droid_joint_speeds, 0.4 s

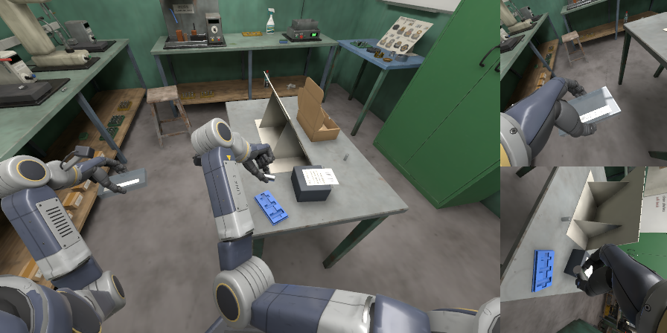R joints -63 59 37 75 -80 -103 1, 482 -31 162, -23 -55 -80, 97 -21 -14, 6, tips 15 32 124, 15 62 125, 6 45 62, -10 43 56, -22 42 51. L joints 57 35 -15 104 36 -100 9, 461 418 142, 16 -33 -93, -91 -42 0, 61, tips 15 -8 124, 24 -84 125, 6 -85 125, -10 -43 55, -22 -42 51. Torso joints 553. Base. Camera 112 6 594, 69 2 -73, 3 -100 0

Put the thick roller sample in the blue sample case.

[0.00, 0.00, 0.00, -0.01, 0.00, 0.00, 0.00, 1.00, 0.000, 0.000, 0.000, 0.000, 0.000, 0.000, 0.000, 0.000, 0.000, 0.000, 0.000, 0.000, 0.000, 0.000, 0.000, 0.00, 0.00, 0.00, -0.01, 0.00, 0.00, 0.00, 0.51, 0.000, 0.000, 0.000, 0.000, 0.000, 0.000, 0.000, 0.000, 0.000, 0.000, 0.000, 0.000, 0.000, 0.000, 0.000, 0.000, -0.032, -0.320, 0.542]
